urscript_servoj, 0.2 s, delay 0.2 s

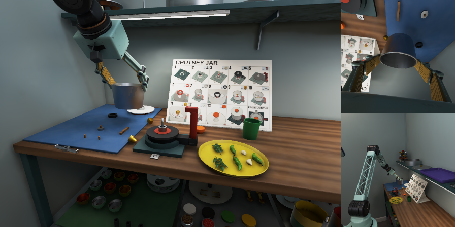R joints 4 39 92 -58 45 -73, 945 -269 168, 25 -62 -74, 93 36 1, 129. Torso joints 31. Camera 416 180 266, 55 -78 -30, -81 -58 1
servoj([0.0722, 0.6862, 1.5985, -1.0204, 0.7793, -1.2794])
rq_move(68)
set_torso([0.031])

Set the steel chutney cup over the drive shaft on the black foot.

servoj([0.0175, 0.6147, 1.7054, -0.9584, 0.9652, -1.0904])
rq_move(80)
